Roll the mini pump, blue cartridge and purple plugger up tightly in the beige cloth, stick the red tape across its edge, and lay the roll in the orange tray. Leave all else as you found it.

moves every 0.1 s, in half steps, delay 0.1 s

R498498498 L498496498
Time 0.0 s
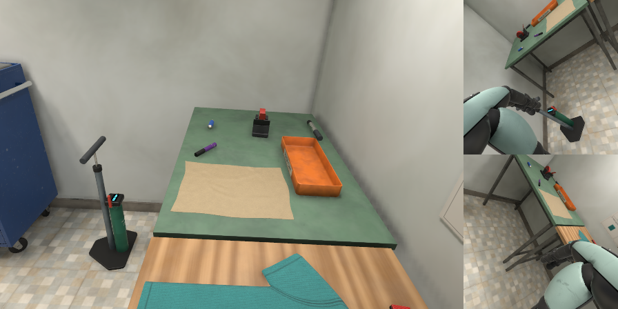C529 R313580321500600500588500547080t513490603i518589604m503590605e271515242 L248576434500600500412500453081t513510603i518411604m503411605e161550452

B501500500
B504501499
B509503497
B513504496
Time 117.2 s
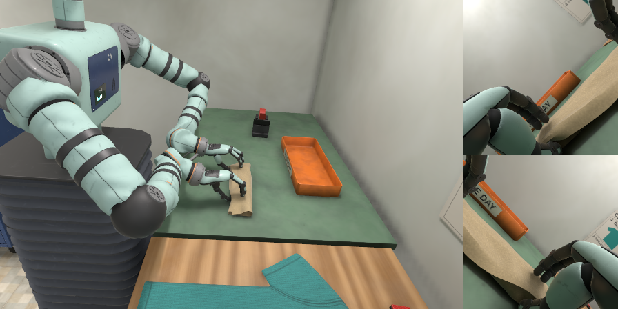C529 R511627419553585500585447499036t513516605i518564605m503564605e467583346 L512627457560580499420560501030t512481604i518440605m504439605e473578526

R494478499500500504500e508488497 L496478500501500510500
R498464500499500508500 L498464500502500518500
R496462498500500516500 L496460502501500524500
R492464497499500522500t500498500i500502500m500501500 L492464503501500528500t500502500i500498500m500498500
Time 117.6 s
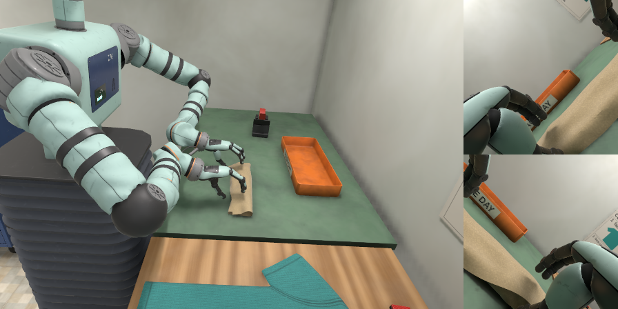C529 R510623419550587500587450499048t512509605i518569605m503570605e468582345 L511624457553585500415553501042t512488604i518434605m504433605e474575528

R489472495499500526500t500494500i500506500m500506500 L485472504501500530500t500507500i500492500m500493500e511462513
R485482494501500528500 L483480506500500532500t500508500i500491500m500492500e511462513
R485486494501500528500m500504500 L481484506501500530500e507470513
R487488494499500524500 L481488506499500526500e505476511
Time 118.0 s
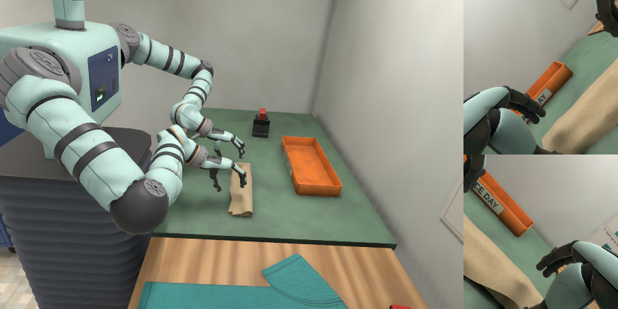C529 R507618417530596500596470499058t512504605i518575605m503575605e469577342 L508618458529596500404529501056t512495605i518426605m504426605e476566532

R490490497500500514500 L489490505500500514500
L496494502
hold
hold
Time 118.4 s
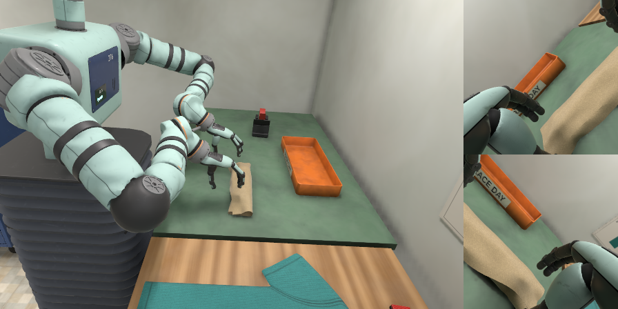C529 R505617417521598500598479499059t512503605i518575605m503576605e469576342 L506617459521598500402521501059t512496605i518425605m504425605e477564533

Lt501501500
Lt514493501i500492499m500496500
Lt536474496i502479494m500485500
Lt546453482i503466485m500468496
Lt531439467i504470483m500455483
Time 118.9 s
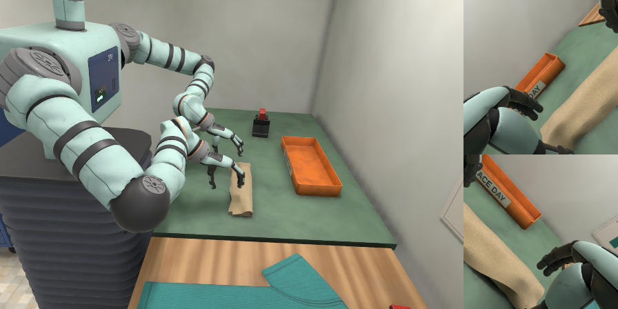C529 R505617417521598500598479499059t512503605i518575605m503576605e469576342 L506617459521598500402521501059t529489605i518415604m504419606e477564533

Lt498438461i503479485m500465481
Lt487460473i502489490m500481486
Lt486481487i501493493m500493493
Lt493495497m500497497
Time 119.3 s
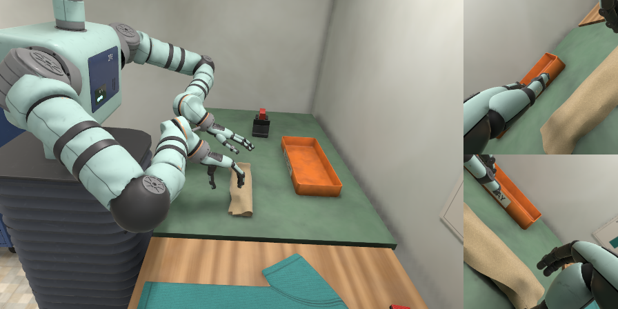C529 R505617417521598500598479499059t512503605i518575605m503576605e469576342 L506617459521598500402521501028t555419566i522383585m504374588e477564533

Lt496498500
Rt514505501i500508499m500503500 Lt497498500
Rt537527495i502521494m500512500 Lt498499500
Rt546549481i503534485m500534495
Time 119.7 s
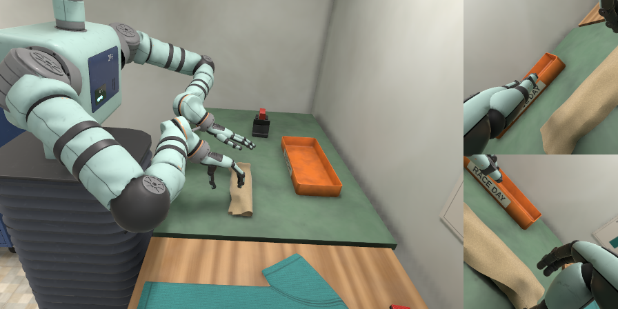C529 R505617417521598500598479499060t516504605i518577605m503576605e469576342 L506617459521598500402521501025t548413563i523380581m504371586e477564533

Rt531563466i504534479m500541488
Rt500560462i503522484m500532485
Rt487539474
Ri501505495m500509492
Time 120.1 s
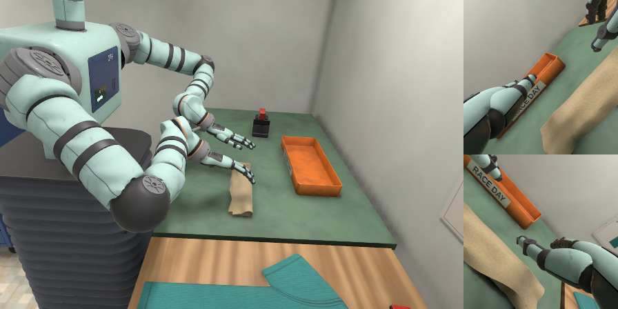C529 R505617417521598500598479499037t563568575i522616586m503618596e469576342 L506617459521598500402521501025t546413563i523380581m504371585e477564533

Rt492507496m501506494
R498500500t495503499m501505495 L498500500498500500500
R500516502507502493500 L500516498493498493500
R504536504514502484500m500501499e484518496 L502536496488498484500
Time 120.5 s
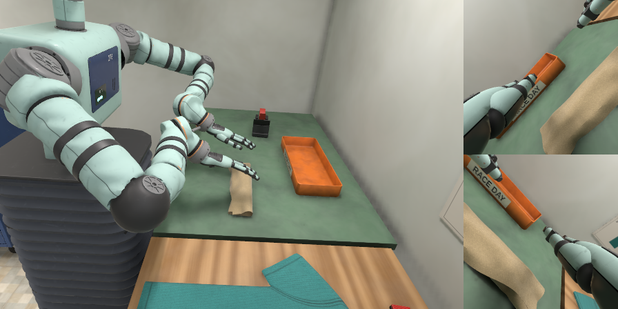C529 R505617417521598500598479499025t549587562i523620581m504628587e469576342 L506617459521598499402521501025t546413563i523380581m504371585e477564533

R505558507521504474500e476530497 L505558493479496475500
R505576511528504469500t501500500e468544502 L505576491471496468500
R503574510526502471500e469544506 L503574490473498471500
R501564506519502478500e477536509 L501564494480498478500e462562494
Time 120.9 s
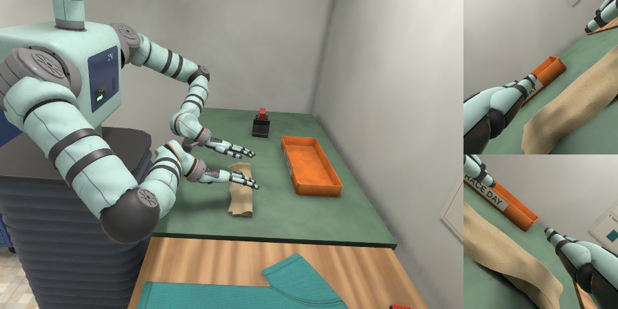C529 R507630419538592514593463492025t547587562i523621581m504629586e464583342 L508630457537592486407537494025t546413563i523380581m503371585e472575533

R500550502510500487500 L500550498e468550496
R502536500t499500500 L502536500496500496500e478532495
R514518500 L518518500e488516497
R528504499t498501500 L534506500
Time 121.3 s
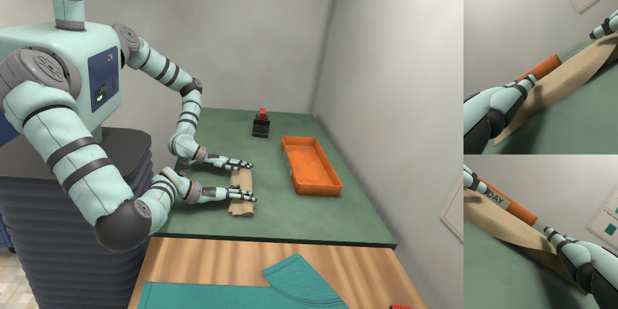C529 R508641420547586521588454488025t549587562i523621581m504629585e461589344 L509641456546586479411545490025t546413563i523380581m504371585e465586531

R542502499 L548502500
R552500500t499500500 L557500499m500501502
R552498500t499500500m499498502e526480515 L559498499m500501501e526478483
R550498500e526480515 L558498501e526476483
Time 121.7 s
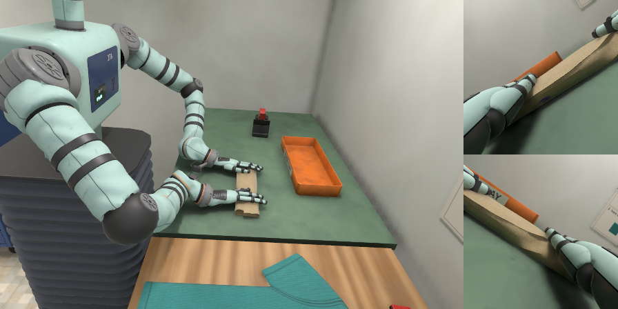C529 R517642420547585521588454488025t547588562i523621581m504629585e464586346 L519643455547586478412546490025t547413562i523379581m504371585e467585529

R544500499e520486514 L552500502m500499499e520484482
R534496500t501499501e515488510 L540498501m500498497e516488486
R518482500m500501499e510486501 L522482501e512484497
R504462498500500502500e507482491 L504460500502500502500
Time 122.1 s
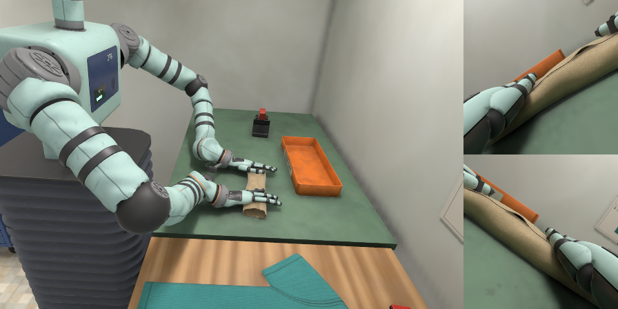C529 R527642420547586521588454488024t546588562i523621581m503628586e469583349 L530642456547586478412546490025t548413562i523379581m504371586e472580526

R490440497493500509500t500500501e512466481 L486440502509500511500m500501500
R476426495484498518500e518452480 L469426506516502518500m500500501
R467420492477498527500e524442483 L457420509523504525500
R463420490472496531500e527438491 L453422509527504531500
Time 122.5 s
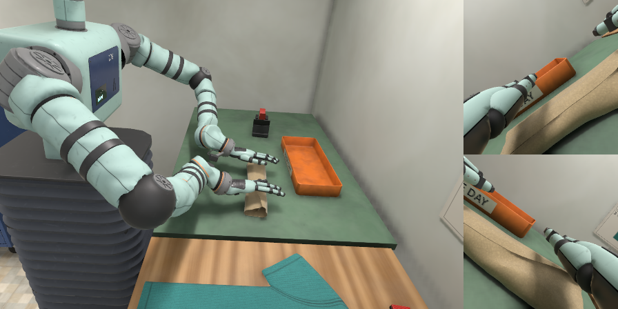C529 R526631419541590516591460491025t547587563i523621581m503629586e471576345 L528631456540590483408539493025t547413563i523380581m504371585e475573530

R467434492477496527500t500500499e523446497 L459436507525504527500
R476452495484496520500 L469454506518504520500
R488474497491498511500 L483474504511502511500
R494490499496500504500
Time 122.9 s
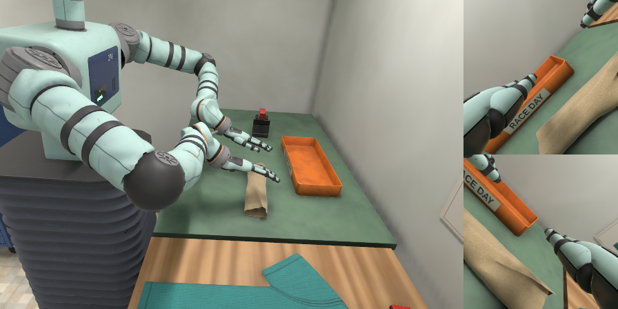C529 R518617417522598501598478499025t547587562i523621581m503629585e476564343 L519617459521598499402521501025t547413563i523380581m504371586e479560532

hold
hold
hold
hold
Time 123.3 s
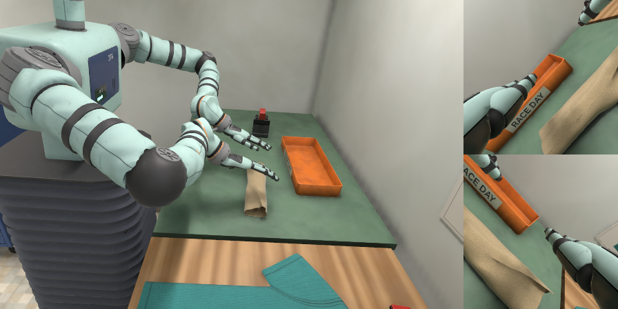C529 R518617416521598500598479499025t547587562i523621581m503629585e476564344 L519617459520598500402520502025t547413563i523380581m504371586e479560532

Lm500498498
Lt509506504i499504505m500501500
Lt519527517i497513513m500510509
Lt512552532i496520517m500522516
Lt483572537i496525517m500533516
Lt451573525m500526511
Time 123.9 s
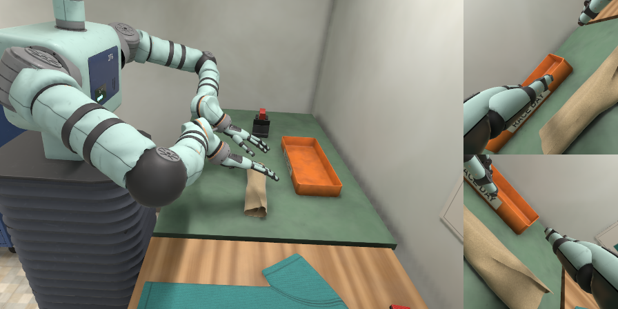C529 R518617416521598500598479499025t547587562i523621581m503629585e476564344 L519617459520598500402520502038t564437579i520391593m504381595e479560532

Lt458548510i499512505m500516504
Lt472526499i500505502m500507501
hold
Lt494505498
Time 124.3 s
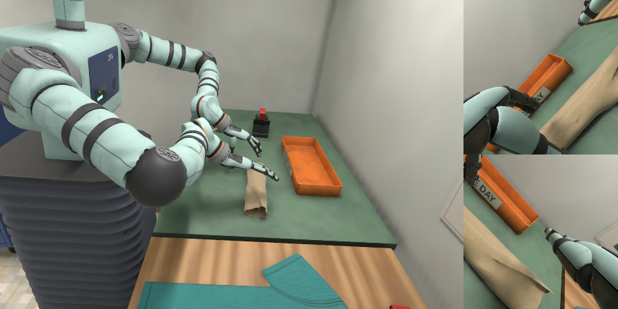C529 R518617416521598500598479499025t547587562i523621581m503629585e476564344 L519617459520598500402520502081t519506605i518411604m504409605e479560532

hold
R498498500500498500500 L498494502500500502500t498498500i500507501m500503500
R503500492500486500500 L503484512503510508500t499492501i500512501m500509500
R506502485500470500500 L509474525506524517500t499487501i500515501m500512500
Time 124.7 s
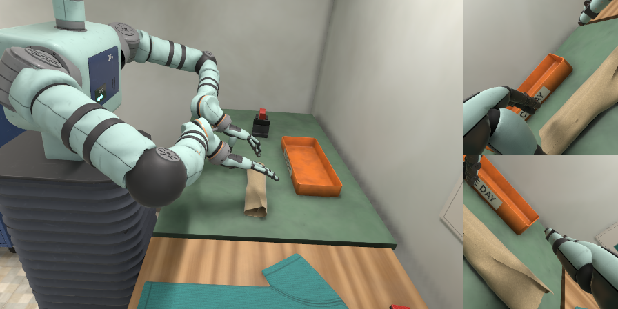C529 R518617416521598500598479500025t547587562i523621581m503629585e476564343 L519617459520598500402520502081t513510603i518413605m504411605e479560532

R507502479500460500500 L514462538507534527500t500485501i500513500m500512500
R507504477500454500500 L517454544510542531500t500487500i500512500m500512500
R509504477500450500500e479458457 L521450549510546533500t500487500i500512500m500512500
R509504475502450500500e484456468 L520450551510546533500t500487500i500512500m500512500
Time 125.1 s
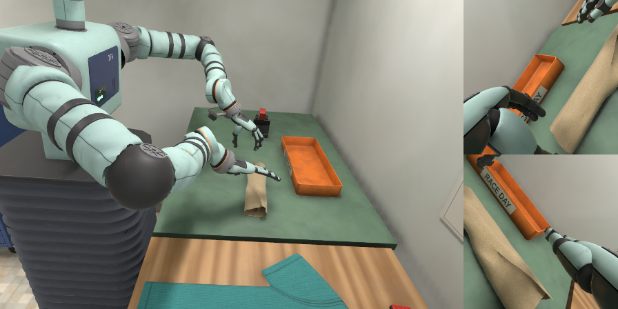C529 R520618413520598505594480527025t547587562i523621581m503629585e472558334 L521610467502600504404501526054t513494604i518431605m504425605e476546541

R509506475502452500500e487458474 L522456553510546531500t500488500i500505500m500512500
R509506475502452500500 L522464555513548528500i500505500m500510500
R511504475502450500500 L523472561518552520500t500499500i500504500m500501500
R511504477500452500500 L522480569522556515500t500501500i500502500m500502500
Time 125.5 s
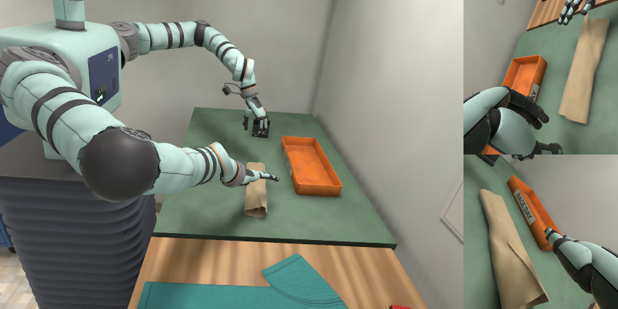C529 R522620408516598513577479560025t547587562i523621581m503629585e469548328 L525601479482597516422476557027t513480604i518441605m504440605e474534544

R509504477500452502500 L522486571523558511500t500500499i500501500
R511504477502452502500 L522490573523558511500t500495499i500503499m500503499
R513502475502452500500 L521492575523558511500t500499500i500501500m499500500
R511502475500452500500 L522490573523558509500t500497500i500503500m500501500
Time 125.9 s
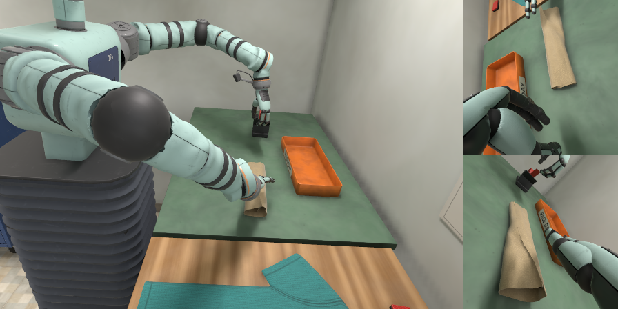C529 R525622403510598518550479584025t547587562i523621581m503629585e474535334 L531598495485591539455459579024t513479604i518444605m504442605e474534544

R509502479498458500500 L522490573523558509500t500500501i500499500
R506504483498466502500 L520492571523554509500t500498500i500501500
R501500490498480502500 L515492558521544509500t500500501i500498500
L510494539515532506500
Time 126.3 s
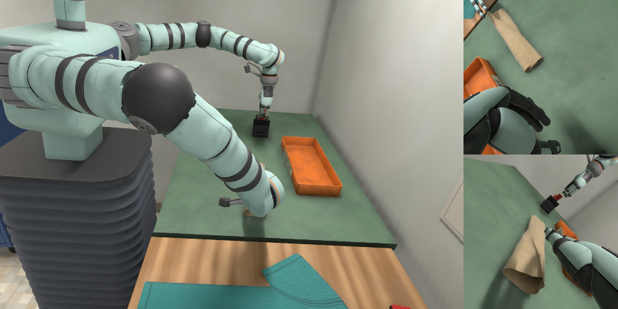C529 R527623398504598521521479596025t547587562i523621581m503629585e479532343 L537597512500583556495444583021t513478604i518445605m504443605e475535542

R496498500500500500500 L504496521510518501500t500501500
hold
L496496500502500500500
hold
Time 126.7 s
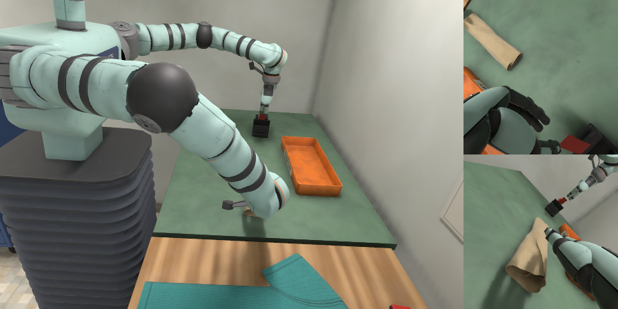C529 R527624398504598520518479596025t547587562i523621581m503629585e480532343 L539596518507579562509438578022t513478605i518444605m504443605e476536541

hold
L501508510
L502520518498498498500
L499526522
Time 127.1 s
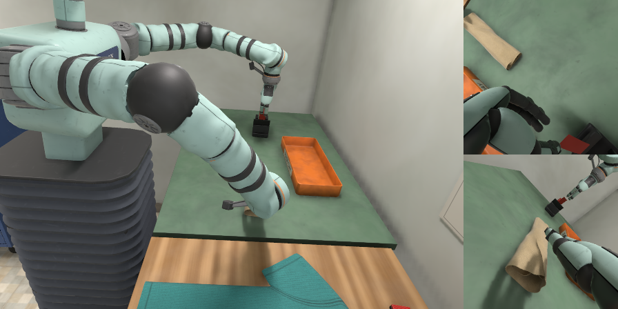C529 R527624398504598520518479596025t547587562i523621581m503629585e480532343 L539597519506578562509438578022t513478604i518444605m504443605e476536541

L499526524
R498496500 L499524522
L500518514
L497508508
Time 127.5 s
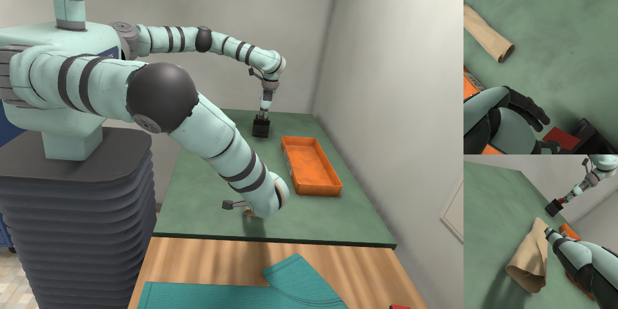C529 R527624398504598520518479596025t547587562i523621581m503629585e480532343 L540603524506579561508439579022t513478604i518444605m504443605e475540542

L498500502
hold
Lt500497500i500502500m500502500
Lt500495500i500504500m500505500
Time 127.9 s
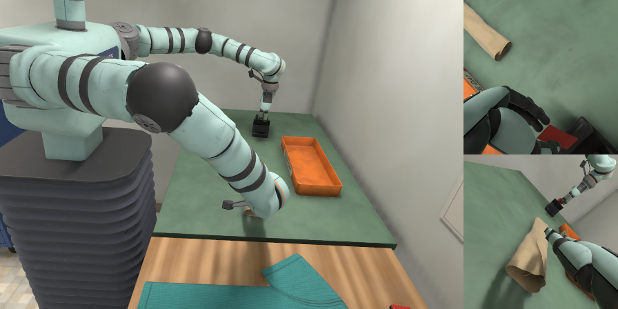C529 R527624398504598520518479596025t547587562i523621581m503629585e480532343 L540605525506579561508439579022t513478604i518444605m504443605e475541542

Lt500495500i500504500
Lt500495500i500505500m500505500
Lt500496500i500505500m500505500
Lt500496500i500505500m500505500
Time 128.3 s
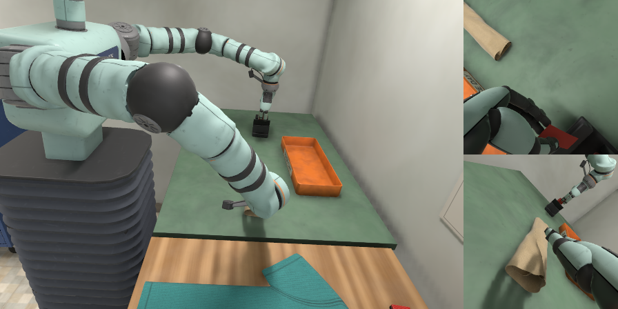C529 R527624398504598520518479596025t547587562i523621581m503629585e480532343 L540605525506579561508439579012t513473605i518448605m504448605e475541542

Lt500496500i500505500m500505500
Lt500495500i500505500m500505500
Lt500495500i500505500m500505500
Lt500495500i500505500m500505500
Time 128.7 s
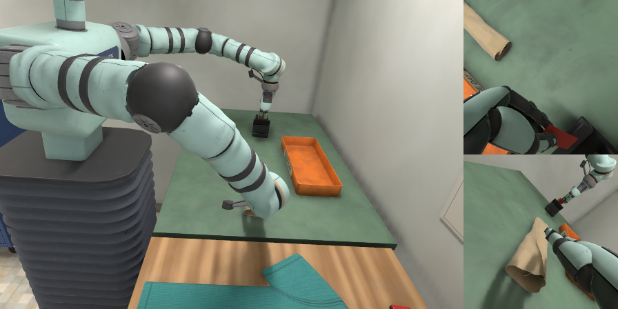C529 R527624398504598520518479596025t547587562i523621581m503629585e480532343 L540605525506579561508439579001t513468605i518454606m504454605e475541542

Lt500495500i500506499m500505500
Lt500493499i500506498m500505499
Li499504499m500502499
Lt500491497i499506498m500503498
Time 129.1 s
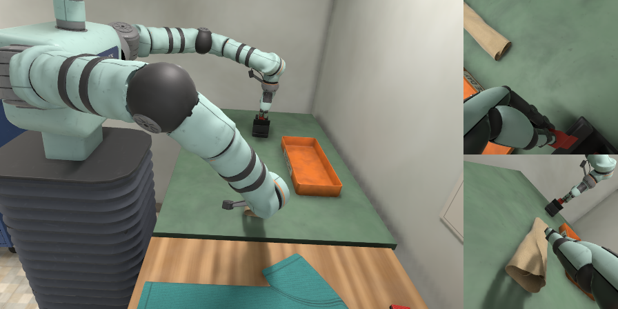C529 R527624398504598520518479596025t547587562i523621581m503629585e480532343 L540605525506579561508439579000t513466606i519457606m504459606e475541542

hold
Li499507498
hold
hold
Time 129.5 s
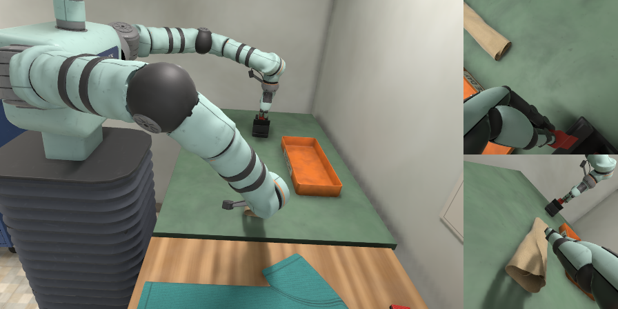C529 R527624398504598520518479596025t547587562i523621581m503629585e480532343 L540605525506579561508439579000t512466605i518458606m503459606e475541542

Lt501491497
hold
hold
L499490510490500501500
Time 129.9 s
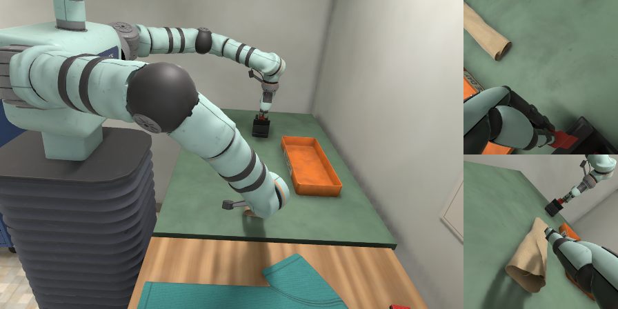C529 R527624398504598520518479596025t547587562i523621581m503629585e480532343 L540605525506579561508439579000t512466605i518458606m503459605e475541542

L500482520478500501500
L499482524473500503500
L499484528473500503500
L501482528471500503500
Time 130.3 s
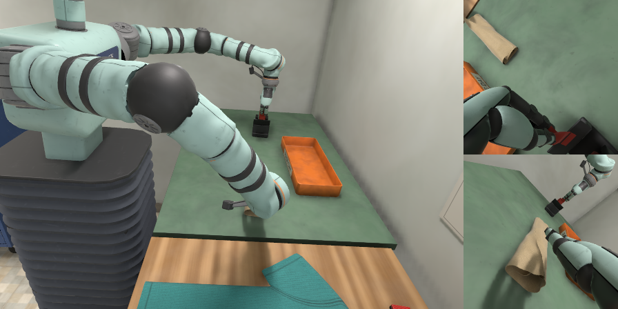C529 R527624398504598520518479596025t547587562i523621581m503629585e480532343 L540603529505588548509452587000t512466605i518457606m503459606e473542546

L501484526471500503500
L499482522476500501500
L498476520482500502500
L497466512
